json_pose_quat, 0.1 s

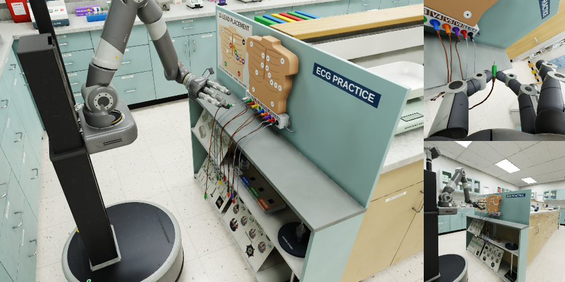R 539 -96 964, 52 -77 -37, -42 -61 67, 5, tips 0 -16 174, 30 94 176, 0 12 177, -30 94 176. Base. Camera 5 -1159 1580, 33 76 -56, 91 -42 -2
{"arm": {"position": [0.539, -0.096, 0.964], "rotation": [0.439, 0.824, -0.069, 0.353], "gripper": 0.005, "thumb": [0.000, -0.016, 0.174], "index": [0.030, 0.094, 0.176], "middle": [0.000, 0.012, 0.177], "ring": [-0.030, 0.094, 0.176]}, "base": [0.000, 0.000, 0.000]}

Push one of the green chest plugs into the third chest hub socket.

{"arm": {"position": [0.549, -0.071, 0.930], "rotation": [0.441, 0.824, 0.004, 0.357], "gripper": 0.000, "thumb": [0.000, 0.009, 0.162], "middle": [0.000, -0.028, 0.151]}}
